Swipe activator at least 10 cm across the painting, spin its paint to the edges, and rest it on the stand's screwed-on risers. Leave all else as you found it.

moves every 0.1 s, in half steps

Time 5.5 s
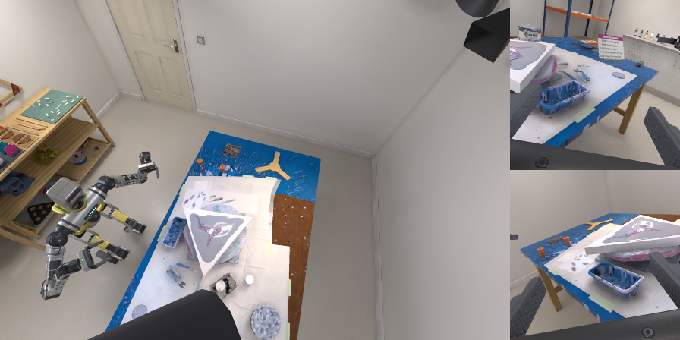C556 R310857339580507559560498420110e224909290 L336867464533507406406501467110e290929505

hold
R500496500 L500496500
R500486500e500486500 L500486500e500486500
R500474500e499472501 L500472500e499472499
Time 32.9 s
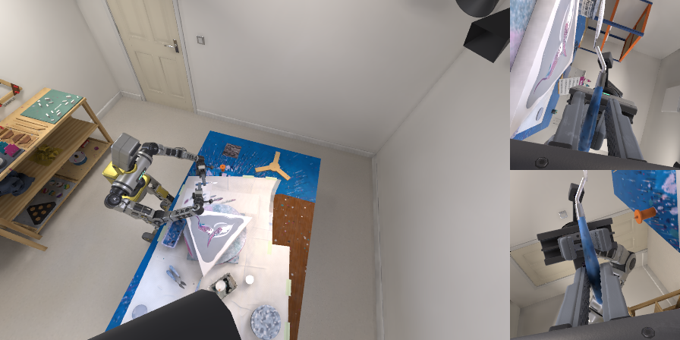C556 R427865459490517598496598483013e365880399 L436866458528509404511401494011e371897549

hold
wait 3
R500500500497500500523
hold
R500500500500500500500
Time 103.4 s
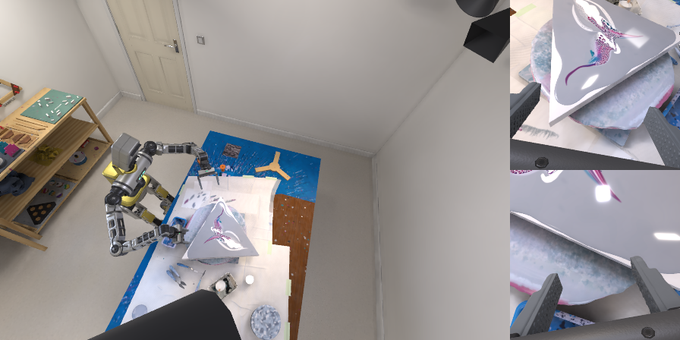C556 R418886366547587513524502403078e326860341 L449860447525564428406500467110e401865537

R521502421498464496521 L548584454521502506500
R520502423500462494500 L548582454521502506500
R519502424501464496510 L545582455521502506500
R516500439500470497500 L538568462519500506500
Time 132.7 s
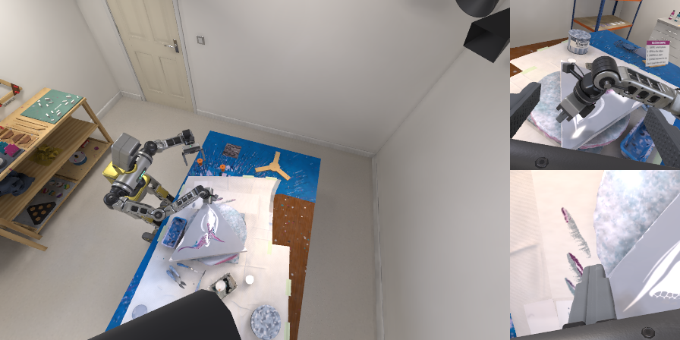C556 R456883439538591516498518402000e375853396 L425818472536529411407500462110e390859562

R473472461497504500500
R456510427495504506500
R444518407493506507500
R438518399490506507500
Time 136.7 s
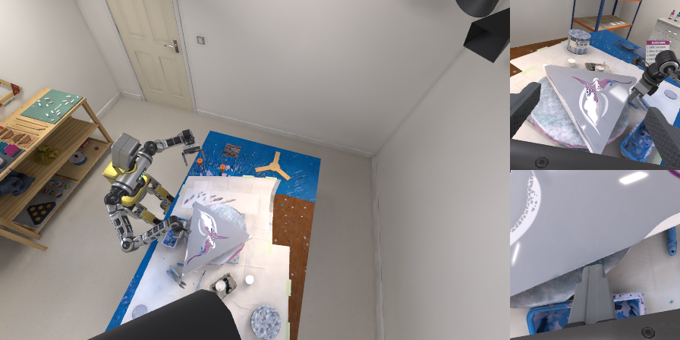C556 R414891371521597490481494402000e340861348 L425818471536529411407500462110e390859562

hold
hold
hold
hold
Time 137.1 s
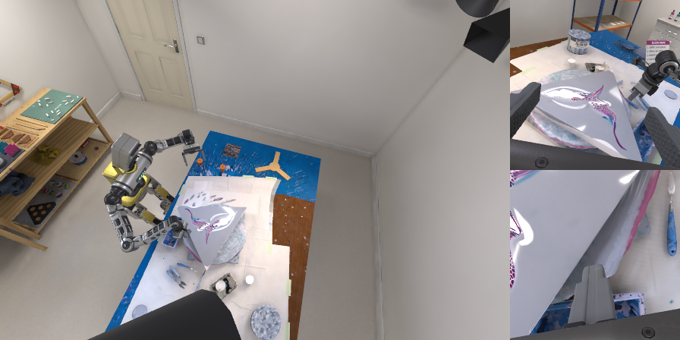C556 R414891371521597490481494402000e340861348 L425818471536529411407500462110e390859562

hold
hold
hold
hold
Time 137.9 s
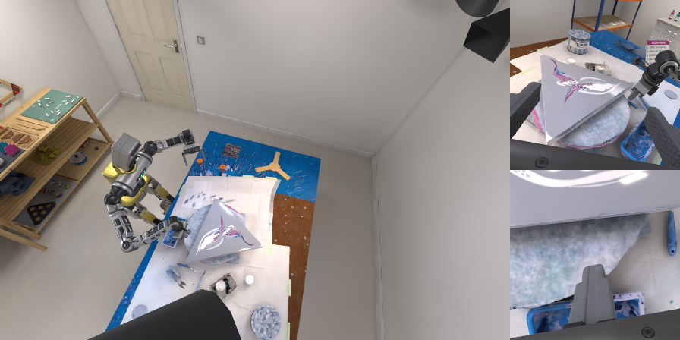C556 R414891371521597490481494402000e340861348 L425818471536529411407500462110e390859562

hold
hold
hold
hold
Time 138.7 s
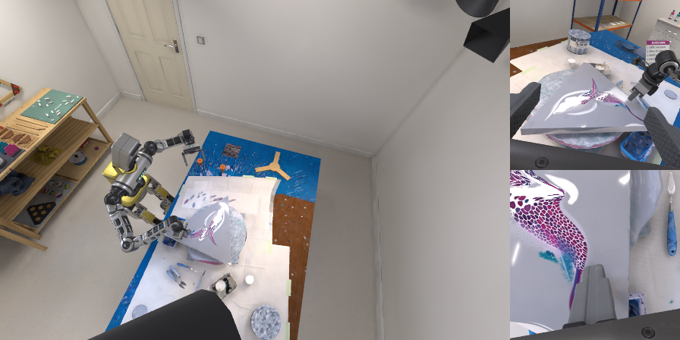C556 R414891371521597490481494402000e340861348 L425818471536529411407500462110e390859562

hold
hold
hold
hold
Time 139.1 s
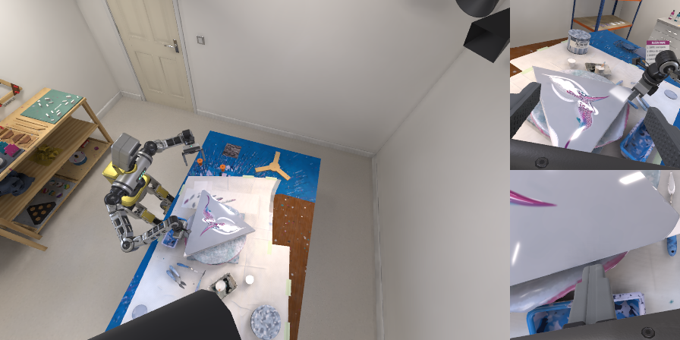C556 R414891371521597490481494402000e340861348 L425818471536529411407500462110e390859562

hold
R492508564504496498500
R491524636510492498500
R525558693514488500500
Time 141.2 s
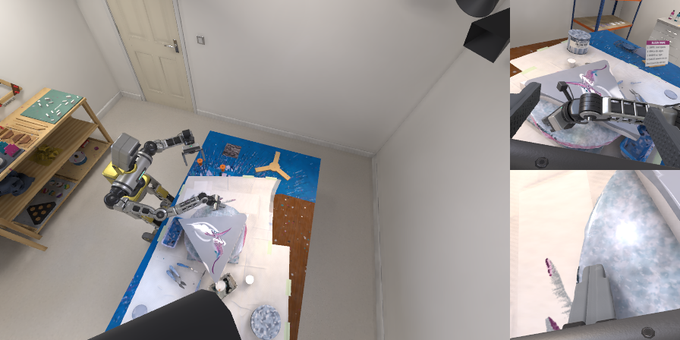C556 R473906434565575506495513401000e372866399 L425818471536529411407500462110e390859562

R494488492500500503500
R475484477502498513500
R451490462502498524500
R439496454502496530500
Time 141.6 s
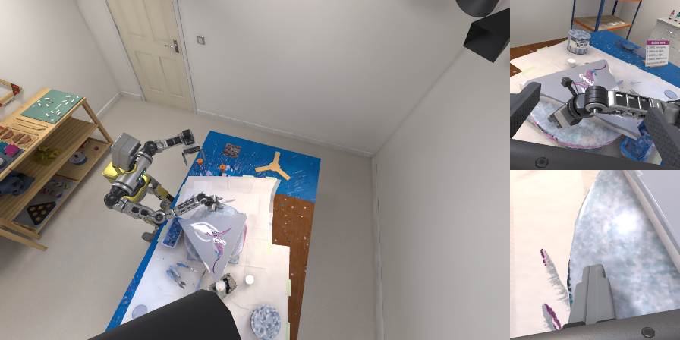C556 R467904430558581508494513401000e371865393 L425818471536529411407500462110e390859562

R438502455503496532500
R449510464502496527500
R465518476502496518500
R481522485502498510500
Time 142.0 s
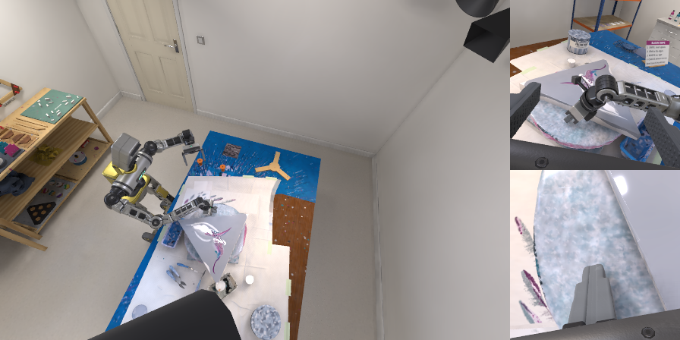C556 R456906422542590511495514401000e369865386 L425818471536529411407500462110e390859562

R497518494500500503500
R521510501500502494500
R544510500498502487500
R555510497498502485500
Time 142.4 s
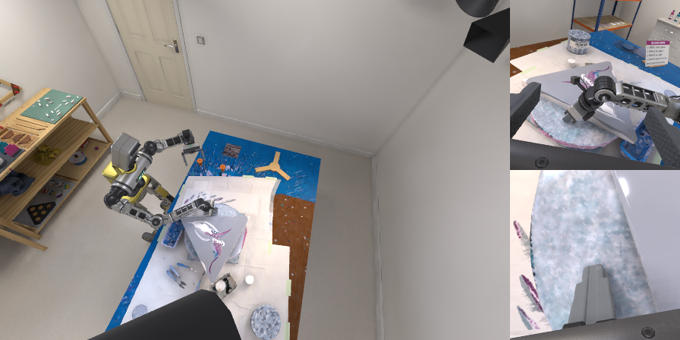C556 R460907422546588511495514401000e369865388 L425818471536529411407500462110e389859562

R549510494500502486500
R528510493500502492500
R500510494500502500500
R450512495498500517500e488516478
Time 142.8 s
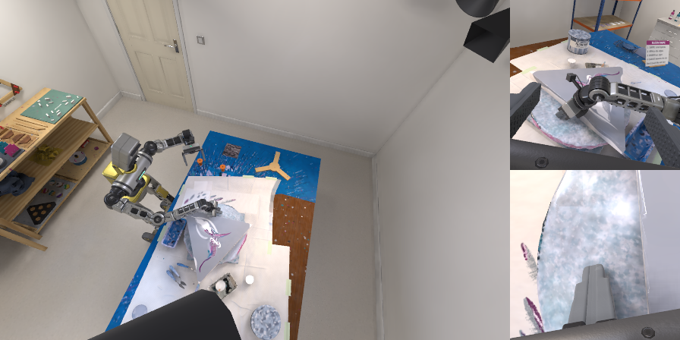C556 R467906422552585511495515401000e371864390 L425818471536529411407500462110e390859562

R399514485497498535500
R342518432495502553500
R313518366488508560500
R369516265473518541500
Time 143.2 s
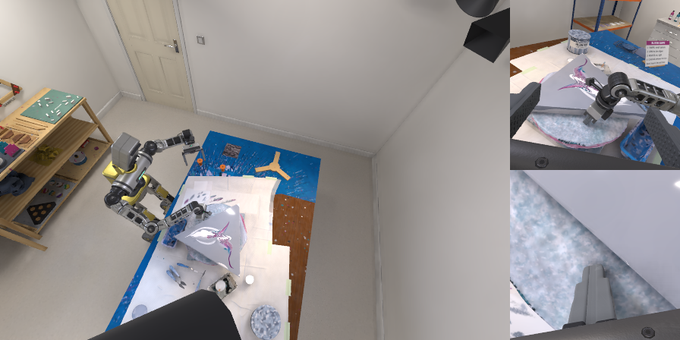C556 R436907408522597506490509401000e361868373 L425818472536529411407500462110e389859562

R454506192462524508500
R530460186461522483500
R571406230464514469500
R556366323474506473500
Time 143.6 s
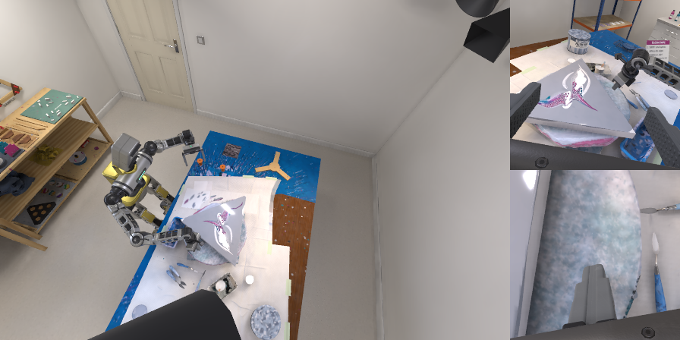C556 R438898346528594478475485404000e351857356 L425818471536529411407500462110e390859562

R514362415
R491408492499500499500
R485470546504498501500
R480510583506496503500
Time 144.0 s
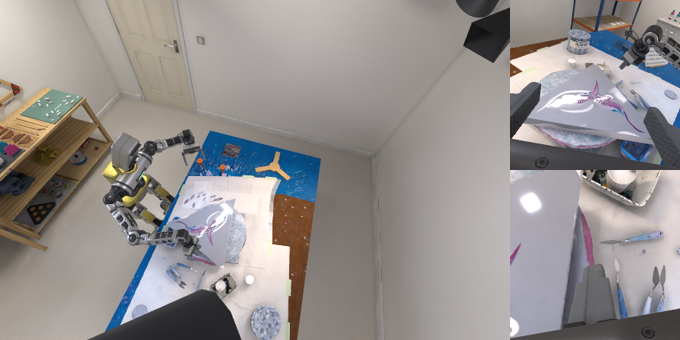C556 R438879341531592475474483405000e351849354 L425818471536529411407500462110e389859562

R475520603510494504500e491532497
R473520614513494504500
R472520618512494505500
R472520618512492505500
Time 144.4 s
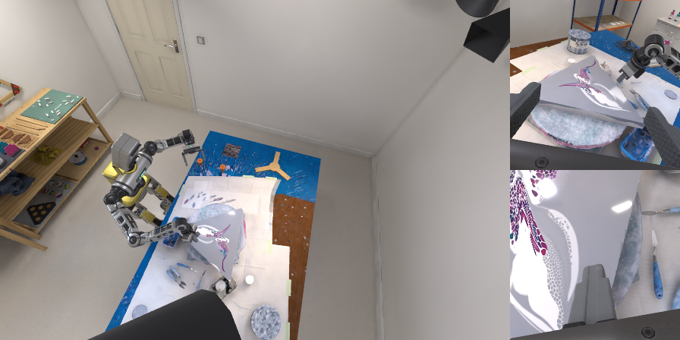C556 R432883364530594483479489403000e350855354 L425818471536529411407500462110e390859562

R472520618513492507500
R472518616513494507500
R470520617513494507500
R472520616513492504500
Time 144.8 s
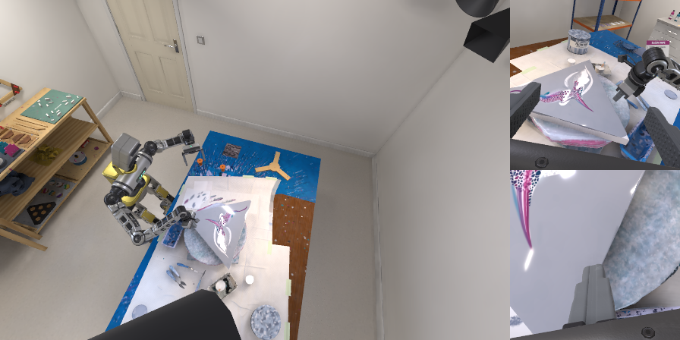C556 R426887390526596493484498401000e353860359 L425818471536529411407500462110e390859562

R473520614513492504500
R477514598512494505500e521508528
R481512576509496505500e518496519
R490506543
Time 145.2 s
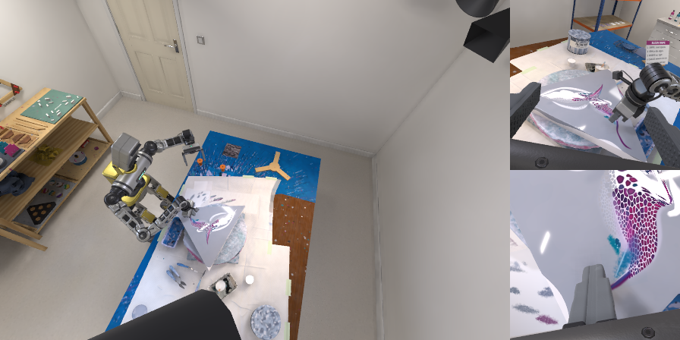C556 R420891412524597502489505401000e358862364 L425818471536529411407500462110e390859562

R495502514
R499500501
hold
hold
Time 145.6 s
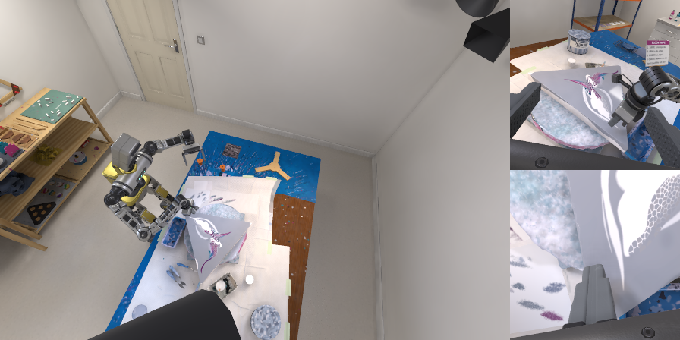C556 R420891413523597503489505401000e358862365 L425818471536529411407500462110e390859562

hold
hold
hold
hold
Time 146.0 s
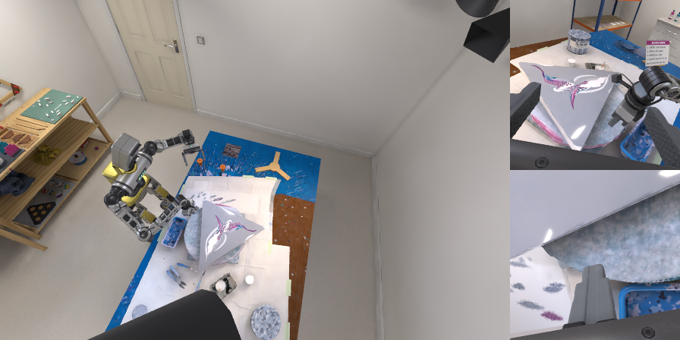C556 R420891413523597503489506401000e358862365 L425818471536529411407500462110e390859562

hold
hold
hold
hold
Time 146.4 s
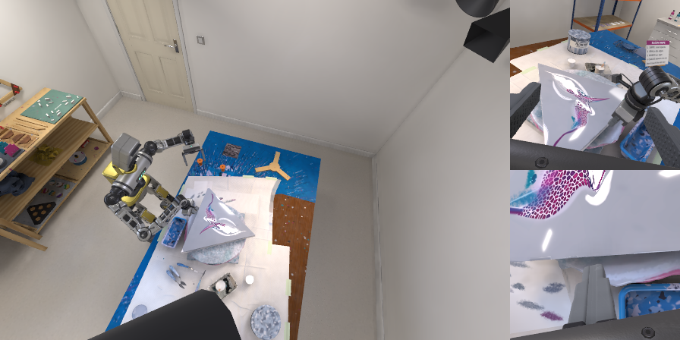C556 R420891413523597503489506401000e358862365 L425818471536529411407500462110e390859562

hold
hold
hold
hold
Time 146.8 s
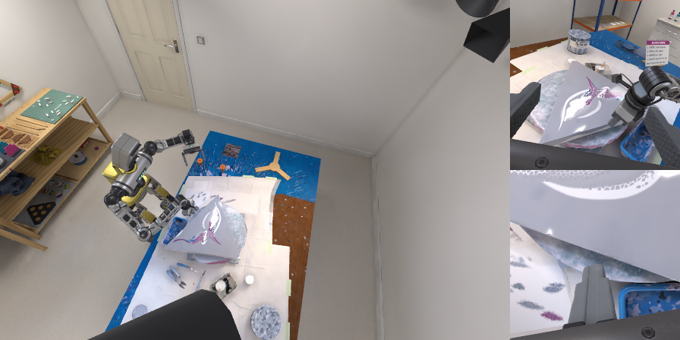C556 R420891413523597503489505401000e358862365 L425818471536529411407500462110e390859562

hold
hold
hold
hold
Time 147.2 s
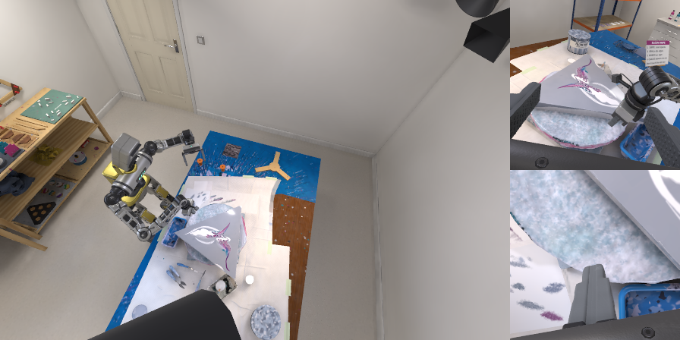C556 R420891413523597503489505401000e358862365 L425818471536529411407500462110e390859562

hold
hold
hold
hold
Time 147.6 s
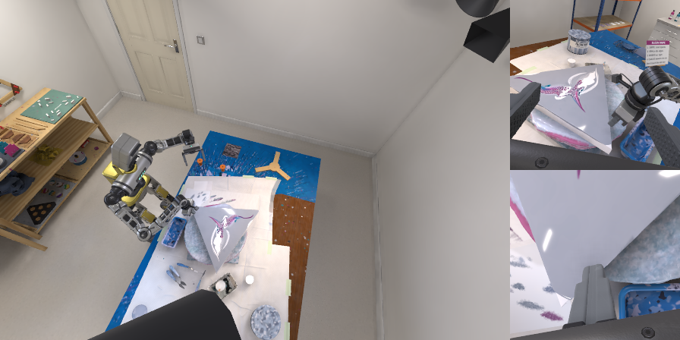C556 R420891413523597503489505401000e358862365 L425818471536529411407500462110e390859562

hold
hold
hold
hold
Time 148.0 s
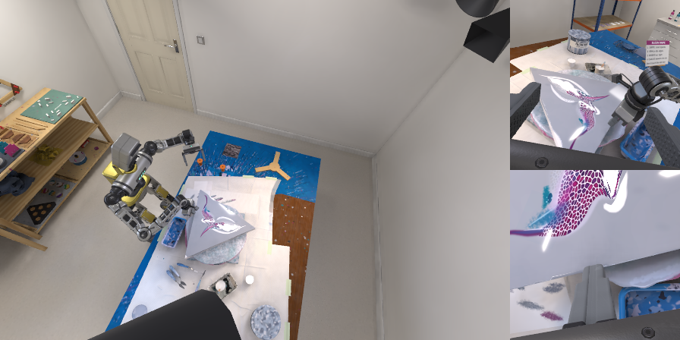C556 R420891413523597503489506401000e358862365 L425818471536529411407500462110e390859562

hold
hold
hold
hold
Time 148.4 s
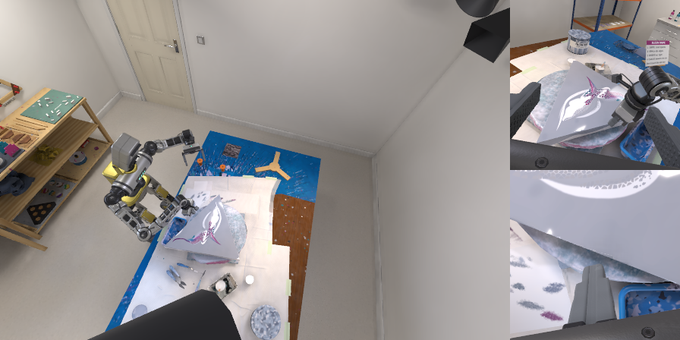C556 R420891413523597503489506401000e358862365 L425818471536529411407500462110e390859562

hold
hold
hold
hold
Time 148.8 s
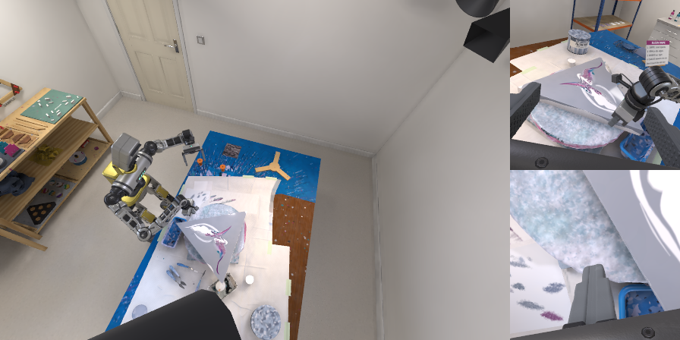C556 R420891413523597503489506401000e358862365 L425818471536529411407500462110e390859562

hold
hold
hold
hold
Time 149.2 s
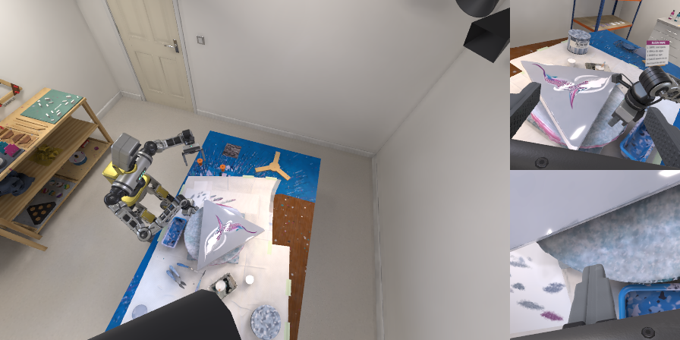C556 R420891413523597503489506401000e358862365 L425818471536529411407500462110e390859562

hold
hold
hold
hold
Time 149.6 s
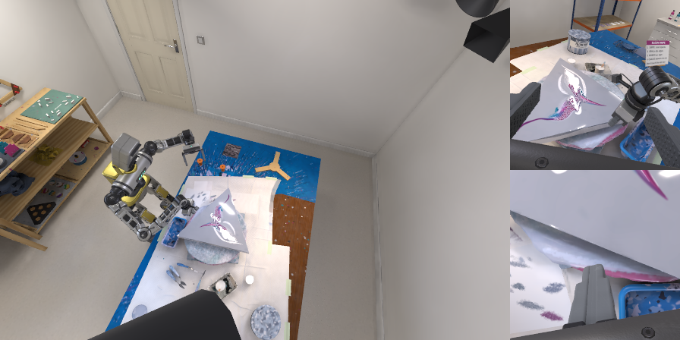C556 R420891413523597503489506401000e358862365 L425818471536529411407500462110e390859562

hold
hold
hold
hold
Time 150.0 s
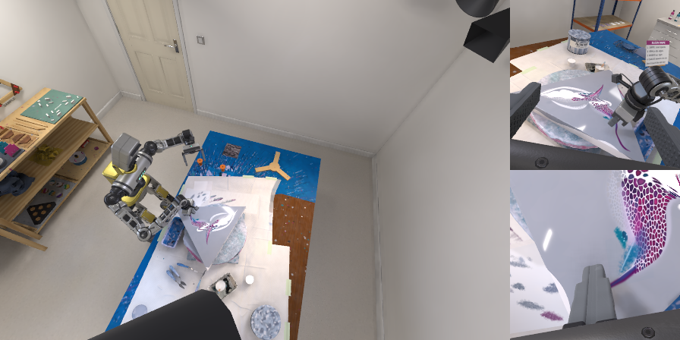C556 R420891413523597503489505401000e358862365 L425818471536529411407500462110e390859562

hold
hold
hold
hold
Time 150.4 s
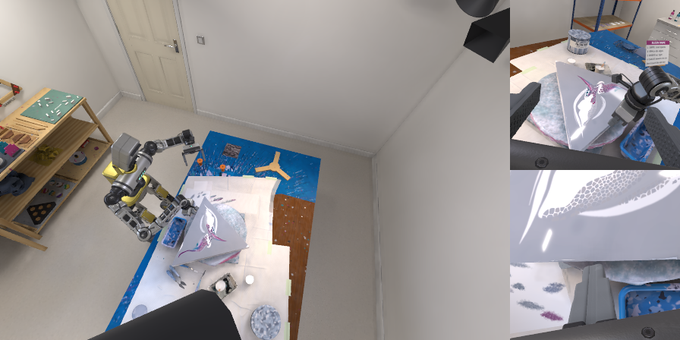C556 R420891413523597503489505401000e358862365 L425818471536529411407500462110e390859562

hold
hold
R475508447497502500500
R455522387493506502500
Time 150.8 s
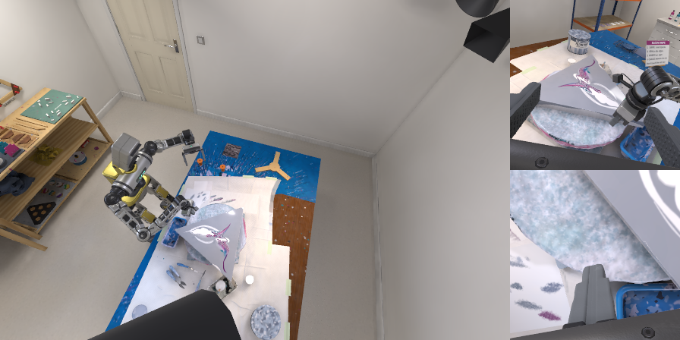C556 R418892409523597502489504401000e355862362 L425818472536529411407499462110e390859562

R464556327487510502500
R491584292485512502500
R534572291483510498500
R577540309483508492500
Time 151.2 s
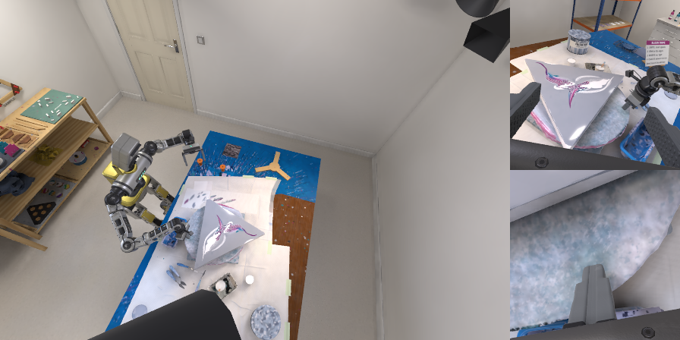C556 R416906368523597490481494402000e338864348 L425818471536529411407500462110e390859562

R609516345484506477500
R626506385483500462500
R621506426484498461500
R606506457489496465500
